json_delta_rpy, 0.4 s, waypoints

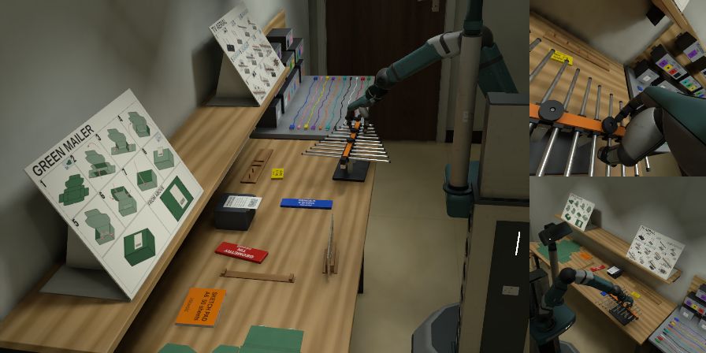R 345 515 160, 0 0 -100, 51 86 0, 31, tips 15 15 124, 15 78 125, 7 43 74. Base. Camera -1736 335 1025, 86 23 -45, 23 -97 -7

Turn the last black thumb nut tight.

{"arm": {"position": {"x": -6.0, "y": 8.0, "z": 0.1}, "rotation": {"roll": 0.0, "pitch": 0.1, "yaw": 0.8}, "thumb": {"thumb_x": 0.1, "thumb_y": -0.1, "thumb_z": 0.0}, "index": {"index_x": 0.2, "index_y": -0.2, "index_z": 0.0}, "middle": {"middle_x": 0.0, "middle_y": 0.0, "middle_z": 0.1}}, "base": {"forward": 0.1, "left": 0.0, "turn_left": 0.0}}
